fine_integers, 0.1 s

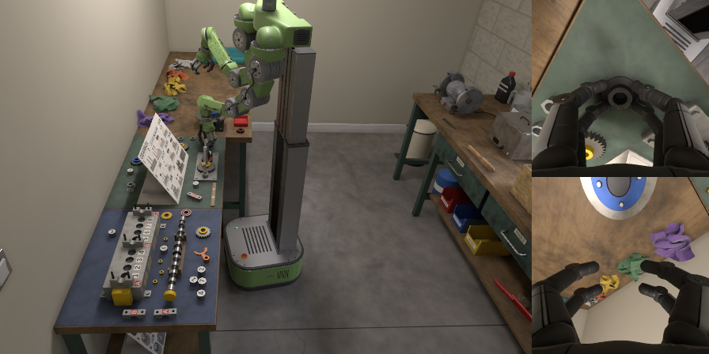R 282 -570 1130, 17 -33 -93, 88 47 0, 52, tips 19 -34 134, 18 34 133, -18 34 134, -18 -34 134. L 294 -253 821, 0 0 -100, -49 87 0, 32, tips 19 22 147, 18 -26 147, -18 -26 147, -18 25 147. Base. Camera 482 1741 2023, -22 -78 -58, -97 23 5
28165,-56979,112951,14454,24034,-2827,5206,1859,-3427,13357,1842,3379,13349,-1842,3385,13370,-1842,-3398,13371,29447,-25348,82139,-7991,30369,-40,3224,1893,2250,14683,1842,-2575,14729,-1842,-2557,14744,-1842,2506,14732,0,0,0

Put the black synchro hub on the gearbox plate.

28145,-56956,112966,14454,24031,-2822,5227,1861,-3428,13349,1842,3388,13341,-1842,3353,13345,-1842,-3336,13343,29403,-25423,82857,-7992,30366,-52,1705,1800,915,14207,1842,-611,14055,-1842,-459,14041,-1842,569,14055,-1,-10,-2
